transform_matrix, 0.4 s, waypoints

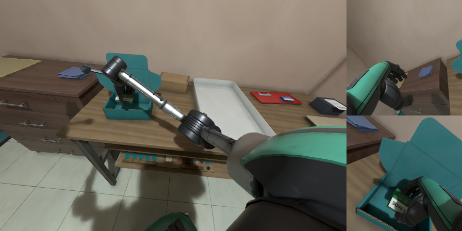R 680 -108 934, 10 8 -99, 89 -46 5, 50, tips 15 13 124, 21 78 125, 4 78 125, -13 78 121, -27 75 109. L 630 182 1168, 58 -5 -81, -81 9 -58, 45, tips 15 -17 124, 21 -77 125, 4 -77 125, -13 -78 121, -28 -79 109. Base. Head -31 35. Camera 140 -46 1279, 60 -42 -68, -52 -85 8
right matrix: 0.452 0.886 0.099 0.680 0.884 -0.460 0.082 -0.108 0.118 0.050 -0.992 0.934; gripper: 0.050; thumb: 0.015 0.013 0.124; index: 0.021 0.078 0.125; middle: 0.004 0.078 0.125; ring: -0.013 0.078 0.121; little: -0.027 0.075 0.109
left matrix: -0.106 -0.806 0.582 0.630 -0.994 0.094 -0.052 0.182 -0.013 -0.584 -0.811 1.168; gripper: 0.045; thumb: 0.015 -0.017 0.124; index: 0.021 -0.077 0.125; middle: 0.004 -0.077 0.125; ring: -0.013 -0.078 0.121; little: -0.028 -0.079 0.109
base: 0.000 0.000 0.000
head: -0.549 0.620

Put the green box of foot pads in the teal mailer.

right matrix: 0.470 0.880 0.071 0.704 0.880 -0.473 0.039 -0.079 0.068 0.044 -0.997 0.898; gripper: 0.035; thumb: 0.016 0.027 0.123; index: 0.021 0.070 0.125; middle: 0.004 0.074 0.124; ring: -0.012 0.076 0.122
left matrix: -0.107 -0.806 0.582 0.630 -0.994 0.094 -0.053 0.182 -0.012 -0.584 -0.812 1.168; ring: -0.013 -0.077 0.121; little: -0.028 -0.078 0.110
